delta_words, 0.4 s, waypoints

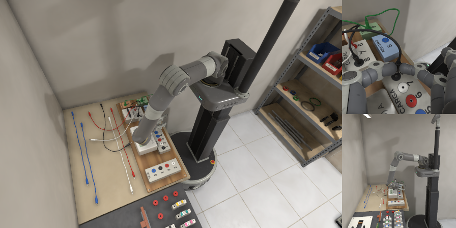R -19 1003 794, 16 49 86, 99 -4 -16, 4, tips 0 -16 158, 30 93 177, 0 11 162, -30 93 177. Base. Camera 1952, 8 76 64, 99 -11 0

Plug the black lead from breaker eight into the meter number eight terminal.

R left 1 down 8 near 5 tipaway 1 close 4t500509494i500500500m500485491r500500500 B500500500
